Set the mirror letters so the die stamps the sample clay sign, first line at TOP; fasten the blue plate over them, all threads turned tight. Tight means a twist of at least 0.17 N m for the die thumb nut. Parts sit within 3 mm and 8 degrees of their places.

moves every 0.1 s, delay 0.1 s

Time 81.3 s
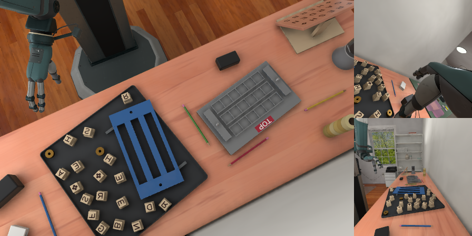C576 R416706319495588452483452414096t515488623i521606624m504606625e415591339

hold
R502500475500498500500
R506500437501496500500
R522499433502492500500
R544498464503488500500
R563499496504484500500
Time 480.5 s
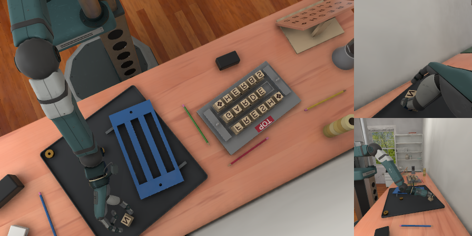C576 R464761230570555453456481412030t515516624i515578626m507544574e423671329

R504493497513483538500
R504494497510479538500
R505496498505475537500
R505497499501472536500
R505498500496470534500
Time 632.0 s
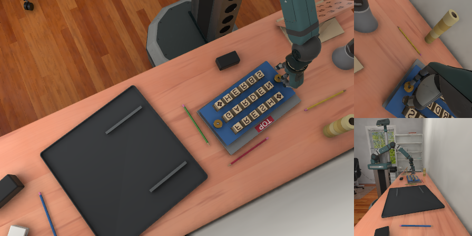C576 R598755354471585543548552429020t515522624i516571625m507543574e557640407

hold
Ri497511501
hold
hold
hold
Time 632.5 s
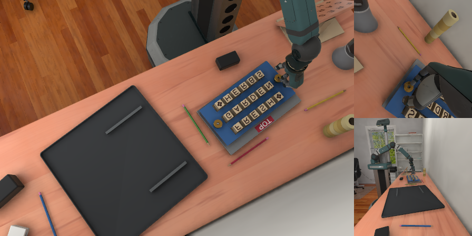C576 R597755354471585543548552429020t515522624i515571626m507543574e557640407

hold
R498504500
R495504499501501501500i499511501
R492504499501502501500
R490504501
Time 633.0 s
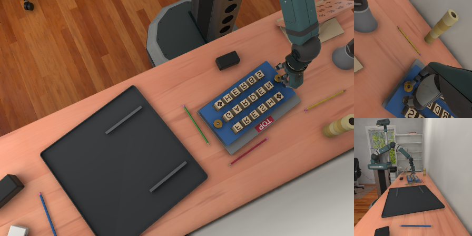C576 R597755354471585543548552429020t515522624i515572626m507543574e557640407

R490504504501501501500
R491505506501501501500
R492505509
R494505511i500508500
R497505512501499501500i500507500
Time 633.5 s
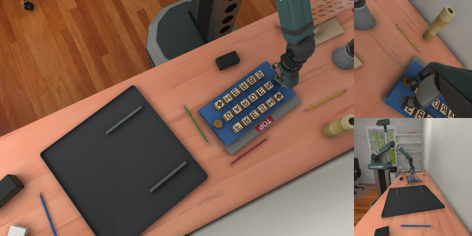C576 R593754355472586544546552428022t515522624i514574626m507543574e555638407

R501506511501498501500
R504505510i500506500
R506504508501498501500i500506501
R508504506501498501500
R509504503501498501500i501506501
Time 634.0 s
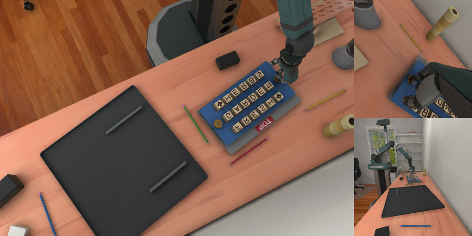C576 R594755359471586543548552429021t515522624i514573625m507543574e555636409

R508504500i501506501
R507504498501499501500
R506504496
R505503494
R502503493500501500500
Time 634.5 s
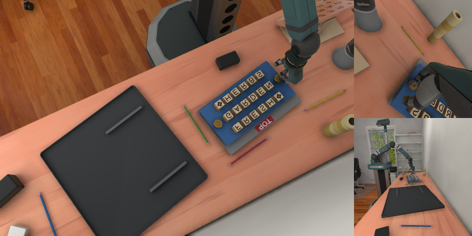C576 R597755358470585543549553430020t515522624i515571625m507543574e557638408

R499503492
R496503493501502500500
R493503495
R490503497501502500500i498509501
R489503500
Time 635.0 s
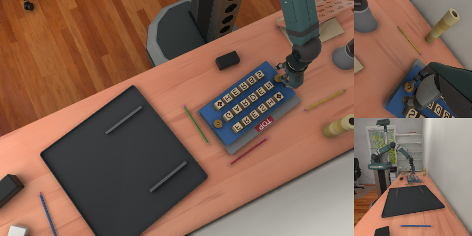C576 R597755354471585544548553429020t515522624i516571625m507543574e557640407

R489504503
R491504506501501501500i498507501
R492504509
R495504511501500501500i499506501
R497505511501499501500
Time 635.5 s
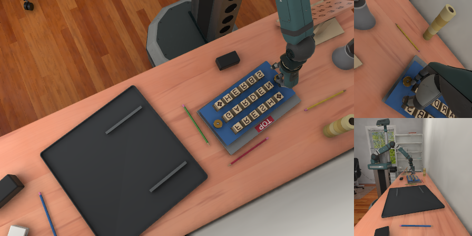C576 R593755355472585544546552428021t515522624i514573626m507543574e555638407

R501505511501498501500i500505500
R503505510
R506504508501498501500i500505500
R507504506501498501500
R508504503
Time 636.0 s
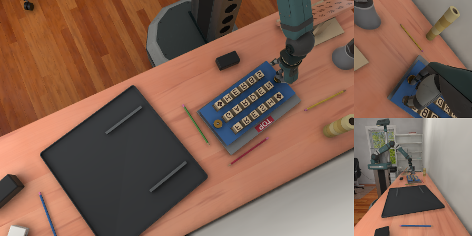C576 R594755359471585543548552429021t515522624i514573625m507543574e555636409

R508504501501499501500
R508503498i501505501
R507503496
R504503493
R502503492500500500500
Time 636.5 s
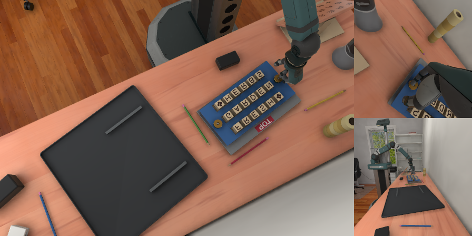C576 R598755358470585544549553430020t515522624i515571625m507543574e557639408

R499502492500501500500
R496502493
R496502496500501500500i499508501
hold
Ri498508501
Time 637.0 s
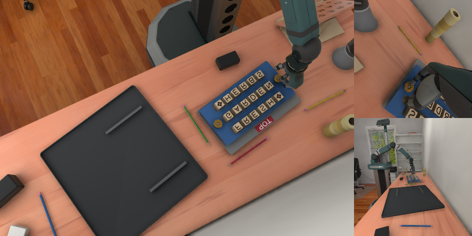C576 R598755354470585543548553430020t515522624i516571625m507543574e557641407

hold
hold
Ri498508501
hold
hold
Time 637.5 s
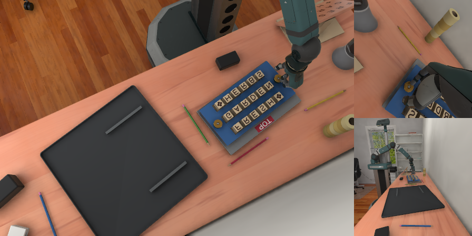C576 R598755354471585543548552430020t515522624i515571625m507543574e557640407

hold
hold
R495503500501501501500
R492504499
R489504500501502500500
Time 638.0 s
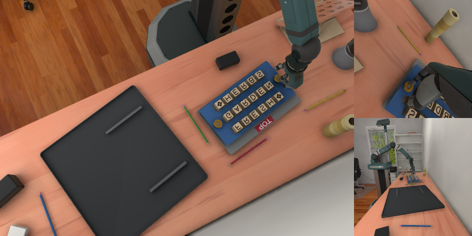C576 R597755354471585543548552429021t515522624i515572626m507543574e557640407

R489504503
R490504507
R493504509
R495504510
R498504511501499501500i500507500
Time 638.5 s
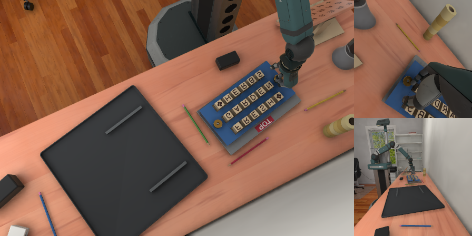C576 R593755355472585544546552428021t515522624i514572626m507543574e555638407

R501504511
R504504510501498501500i500506500
R506504508501498501500
R507504505501498501500
R508504503i500505501
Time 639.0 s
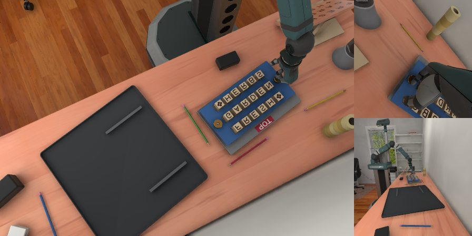C576 R594755359471585543548552429021t515522624i514573625m507543574e556636409

R508504500501499501500i501505501
R508504498
R507503496
R504503494
R502503492500500500500
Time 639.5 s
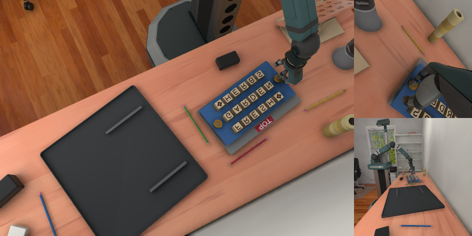C576 R598756358470585544549553430020t515522624i515571625m507543574e557639408

R498503492500501500500
R496502493i499508501
R493502495500502500500i498509501
R490503497
R489503500501502500500
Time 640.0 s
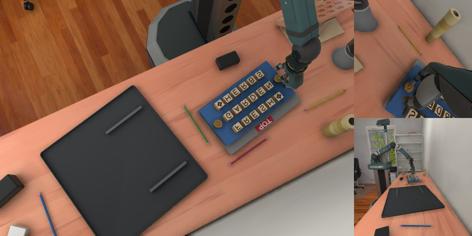C576 R597756354471585543548552429020t515522624i516571625m507543574e557641407

R489504503
R491504506501501501500i499507501
R492504508i499506501
R495504507
Ri499505501
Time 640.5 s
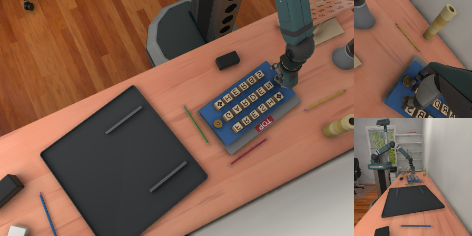C576 R593756355472585544546552428021t515522624i515573625m507543574e555638407

hold
Ri500504501
R498505503501499501500t500498501i500506501
R499505503498497499500t500498500
R500505504495494497500
R502504504489488495500i500507500
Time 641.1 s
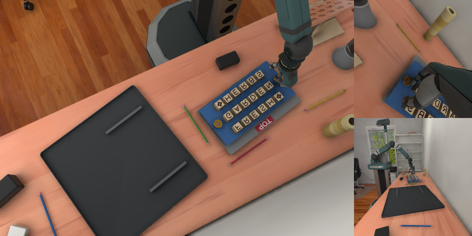C576 R593756355472587540549549428023t515520624i515573626m507543574e555637408

R505504504483483493500
R508504504477479492500
R508503504474478492500i500508500
R507503504475480493500i500507500
R506503503478484495500i500502500
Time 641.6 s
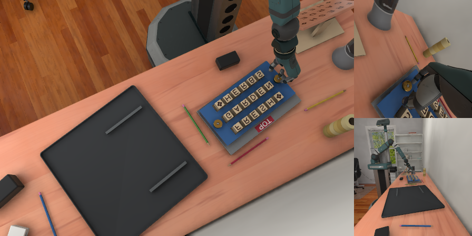C576 R596757355478597499575517436026t515520624i515579626m507543574e553630413

R505506502484489497500i500496500
R503510502490493498500i500494500
R501513501
R500513501
R500509500
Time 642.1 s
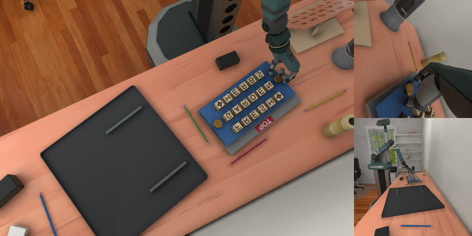C576 R598762355483596477584501446024t515520624i515575626m507543574e555631413

R499505501
Ri501501500
hold
Rt500504500i501495500
R500504499i501496500
R500504497
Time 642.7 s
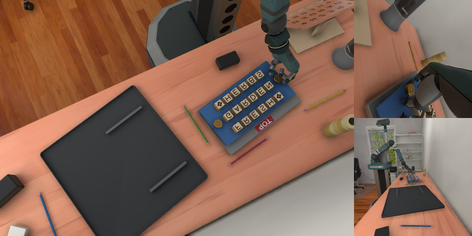C576 R598762355484596476584500446022t515521624i515573625m507543574e556632413

Rt500504500i500495500
hold
R498504500t500503500
R498504500502502500500t501499500i501496500
R497504498506509496500i501495500
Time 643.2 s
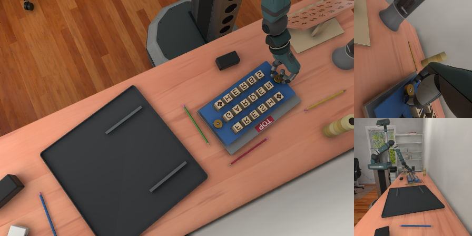C576 R598762354484596476584500446017t514524624i514569625m507543574e556633412

R496503497511517493500
R495503497513522490500i500495500
R495504497513524489500t501509499i501492498
R494504498512524488500t501519496i502483495m500500497
R493504499511524488500t503526492i504476491
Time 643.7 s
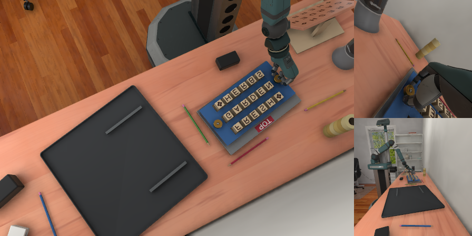C576 R598762353496600496563500423015t514524624i516566625m507543574e555633411

R493504499509523487500m500500497
R492504499508523486500m500500497
R492504500507523485500t506523493m500500497
R492504500506522485500t508522493m500500497
R494504500504515490500
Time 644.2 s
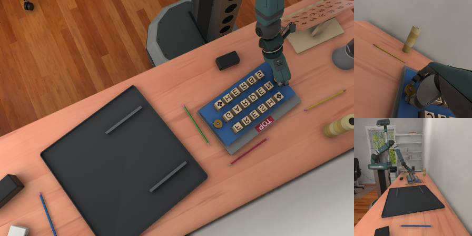C576 R598762354521598506529500404012t510528623i519566626m507543568e553633410

Rt510521494m500500497
R496504500501502499500
Rt512521493m500500497
Rt509516496i500481493
R497504500t503506499i499494498m500500501
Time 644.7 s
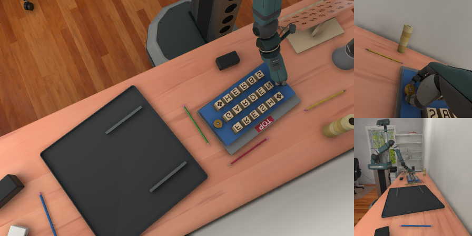C576 R598762353527596507521501402012t511528623i519566626m507543565e553633410

R499504500t499499500i500501500
R499504499500498502500t499497500i500503500
R500504499499494505500t500495500i501504500
R502503500496483512500
R503503501492472519500
R504503502489465522500t498498500
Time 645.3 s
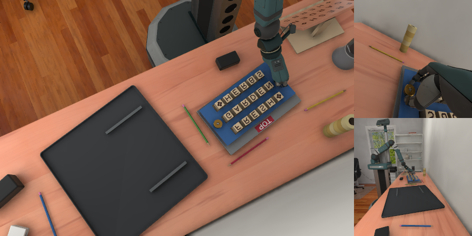C576 R598762353519598507531501405017t512524623i519569625m507543566e553633410

R504503504487464521500i500503501
R504503504486466519500
R502504505486471516500i501503501
R502505505491482510500i502503501
hold
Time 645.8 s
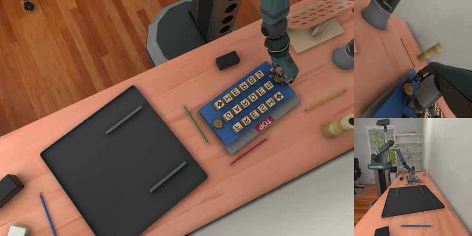C576 R597762353487598484577500437020t510522623i518570625m507543566e555633412

Ri502503501
Ri503504501
Rt505503501i498498500m499500508
R504505506501499501500i497497500
R506505507502498501500i498496500
R504504506t502500501i500495500
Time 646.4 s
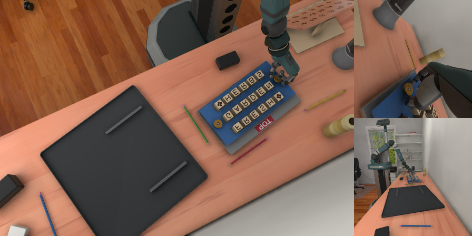C576 R598762353486597479581499442017t513524624i515569625m506543572e556633412

R504504506t502499500i501494500
Ri501494500
R500504502502501500500i501494500
R499504501506508497500t501502500i500498500
R498504500510515494500t501512498i502489497m500501499
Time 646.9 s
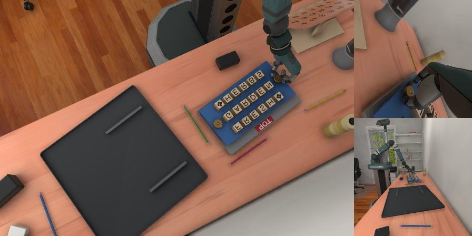C576 R599762354486597479582500442018t514521624i515565626m506543574e556633412

R497504499512519492500t502521495i504480493m500500497
R496504499511520491500t503527492i505474489
R495504500510521490500m500500497
R495504500510521489500t505526492i502475490m500500497
R496504501509521488500m500500497
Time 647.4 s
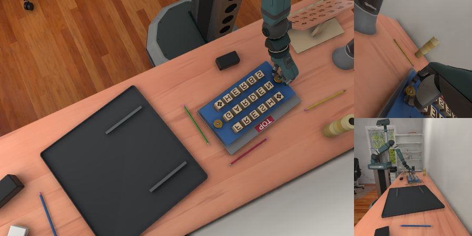C576 R599762354498600498560500420013t512525624i521562625m506543571e555633411

R496504501508521488500t508525493m500500497
R495504501507521487500
R495504501506519487500t511523493i498475489m501500497
R496504501504513492500
Rt515522493m500500497
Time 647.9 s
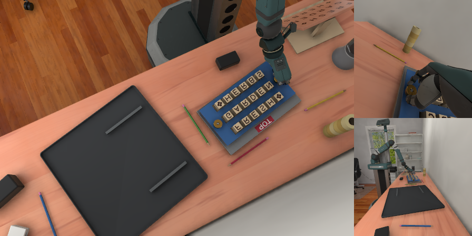C576 R599762354521598507530500404011t508528623i521564626m506543566e554633410

R495504502501502499500t516523493i503474490m500501498
hold
hold
R496504502t512518495i503480493
R497504502501500501500t504506499i501493498
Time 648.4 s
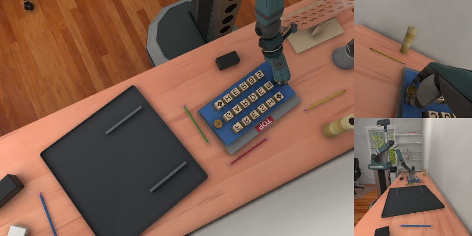C576 R599762354525597507526500403012t509527623i515564626m507544563e554633410

R497504502501498503500t500499500i500501500
R497504501500494506500t500496500i500503500
R499504501496484512500t499495500i499504500
R501504502492473519500t502492501i499509500m500499505
R502503503489466522500t505493501i499509500m500500506
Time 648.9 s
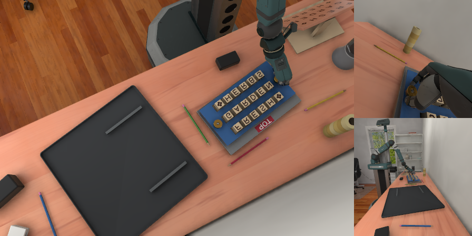C576 R599762354516599506537500407017t509524623i516567625m507544563e554633410

R503504504486465521500t507494501i500509500m500500506
R503504504485467518500t505498500i500508500m499500506
R502504504485471515500t502501500m499500505
R500505503490482509500t499505500i501497500
Rt499514498i502485498m500500499
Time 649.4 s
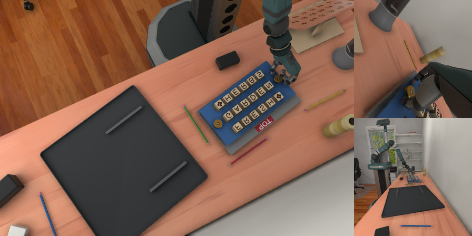C576 R599762354486597481581501441027t517518624i515576625m506544572e556633412

Rt500523495i503476495m500500497
Rt502524493i504474493
R500503500t502521494i502483495m500500497
R499503499t502522494i502482495m500500497
R498502498500500500500t502522494
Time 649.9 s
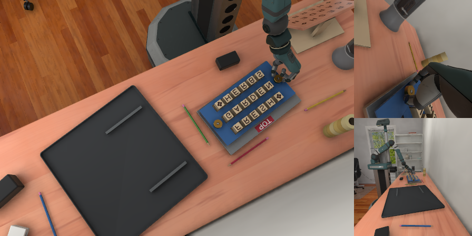C576 R599762354484596476584501446014t515526623i516565624m506544569e556633412

R497502498i502482494m500500497
Rm500500497
R498503498
R498503497501502500500t502522493m500500497
R497502496506509496500
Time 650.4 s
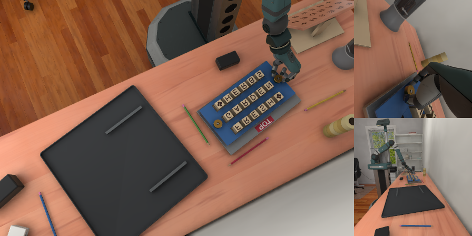C576 R599762354484596476584500446013t515526624i516565624m506544565e556633413

R496502495510517492500
R495502494512522489500m500501499
R495502495512524488500
R494502495511524488500
R493502496510524487500
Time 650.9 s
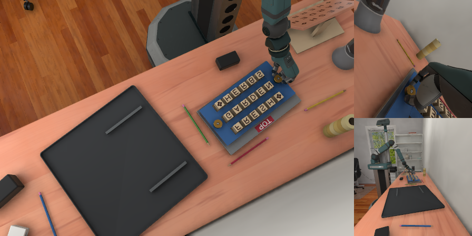C576 R599762354495600496564500423014t512526623i517565624m506545563e555633412

R492502497509524486500t507522493
R492503497508524485500
R491503498507524484500
R491503499506522485500
R492503499504515490500t511521494
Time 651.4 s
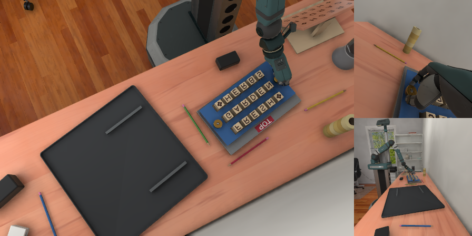C576 R599762354521598506530499404013t509527623i517565624m506545563e554633410

hold
Rt515520494
hold
Rt512516496i501486495
R495503499t504505500i500495499
R496503499t500499500i500501500
R497503499500499502500t499496500i499503500
R497503499499494505500
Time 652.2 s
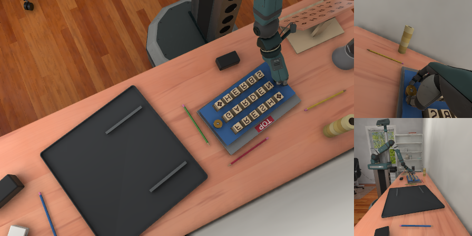C576 R598762354527596506522500402014t508527623i519567625m506545563e553633410

R500503499496484513500
R502502501493473519500
R504502502489466522500
R504502503486464521500t497499500
R503502504485466519500t499500500
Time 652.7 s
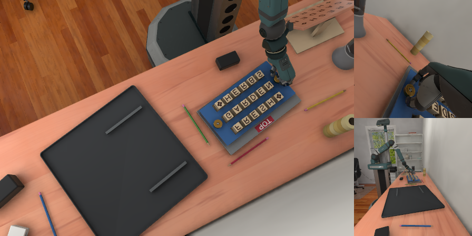C576 R598762353499600499558500419018t508524622i517569624m506545563e554633411

R503503505486471515500
R502503505491482509500
hold
Ri501501501
hold
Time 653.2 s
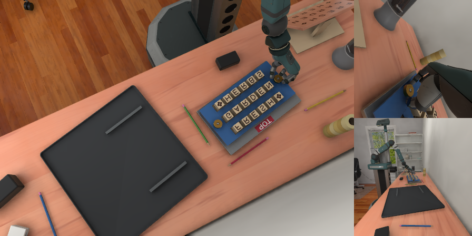C576 R598762353486597479582499442018t507524623i517568624m506545563e556633412

Rt508502502i498500501m500499512
Ri498499501
R499502501501499501500t507498502i498498501
R499502500i499497500
R499503500501500501500t502502500i500499500
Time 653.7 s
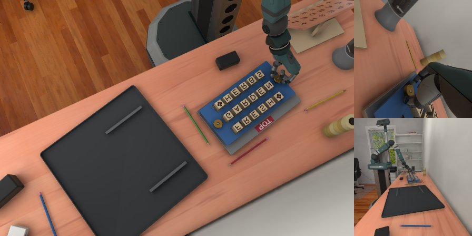C576 R599762354485597479582500443018t514523625i515568626m506543574e556633412

Rt501513498i501491498m500500499
R498503500502502500500t503523494i503482494m500500497
R498502499505508497500t503528491i504475491
R497502497509515493500m500500497
R497502497511520491500t504527491i504475491m500500497
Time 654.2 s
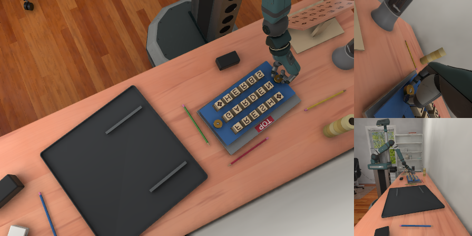C576 R599762354487598484578500437014t514526624i516565625m506544572e556633412

R496502497511521490500i503476491m500500497
R495502497510521489500m500500497
R495502498509521489500
R494502498508522488500t510526491m500500497
R493502498508522487500
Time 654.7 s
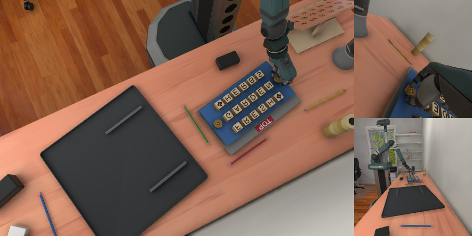C576 R599762354503600502552500415013t507527624i516565625m506544568e554633411

R492502499507522487500t515526492m500500497
R492503499506520487500
R493503499504514491500t519525492m500501498
hold
Rt523525492m500501498
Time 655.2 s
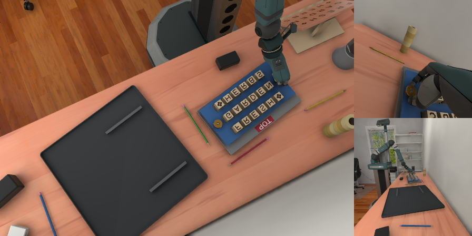C576 R599762354524597507526500403011t502529622i516565625m506544564e553633410

hold
Rt515519495i501482494
R495503500t506506500i500494499m500500501
R496503500500501500500t500499500i500501500
R496503500500499502500t500496500i500503500
R497503499499494505500t501494500i500505500
R500502500496483512500t507491502i499506500m500499505
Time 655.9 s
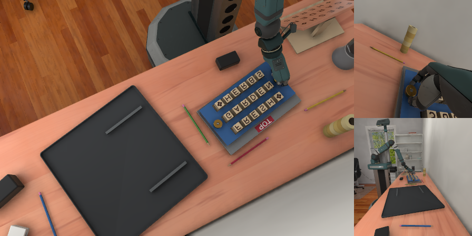C576 R598762354522597507528501404014t503528622i517569626m506545564e553633410

R502502501492472519500t510491502i498506500m500498507
R503501503488466521500t513492502i498507500m500499507
R503502503486465520500t511496501i498506500m500500506
R503502503484467518500t504501501i499505500
R502503504485471515500t499502500m500500503
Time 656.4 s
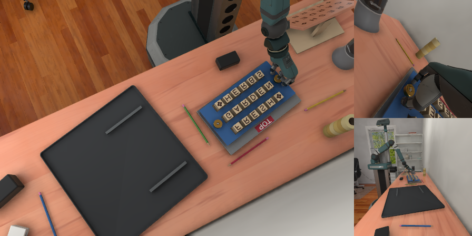C576 R598762354491599491571500429027t519518624i515575625m506543572e555633411

R501503503490482509500t497511499i502490499m500501500
Rt499519496i503479496m500500497
Rt501526493i504473493
Rt501519495i502483496m500500497
Rm500500497
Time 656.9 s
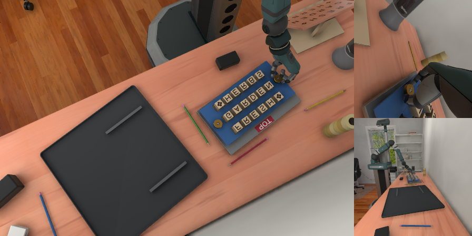C576 R598762354484596476584501446014t516526623i516566624m506544571e556633412

Rt502522493i502482494m500500497
R500502500499500499500t502523493i502481494m500500497
Rt502525492i503479493m500500497
Rm500500497
Rm500500497
